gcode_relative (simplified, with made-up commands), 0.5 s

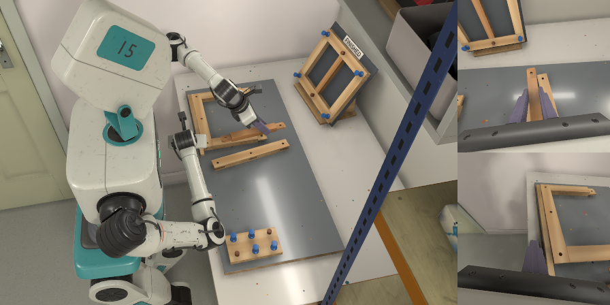R 244 295 24, 8 64 -77, 99 -13 0, 0. L 511 252 103, 55 8 -83, 14 -99 1, 26. Base. Camera 213 -773 1230, 10 63 -77, 99 -16 0

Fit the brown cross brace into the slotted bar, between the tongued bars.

T2 G91 G1 X-16.2 Y115.0 Z-5.4 A0.3 B0.1 C-4.0 S0.0
